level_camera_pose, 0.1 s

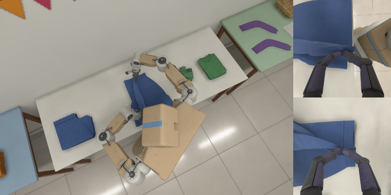R -141 1402 671, -16 98 -5, -30 0 95, 0, tips 0 -10 145, 0 7 144. L -43 1368 311, 33 93 17, 44 1 -90, 0, tips 0 9 144, 0 -7 144. Base. Camera 1512, -2 94 33, 100 2 0
R465851418484598495470500595000t500500500i500500500 L489842328533593517544501410000t500500500i500500500 B500500500

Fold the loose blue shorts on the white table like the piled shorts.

R465851418484599495470500595000t500509496i500489495 Lt500481490i500527484 B481465500
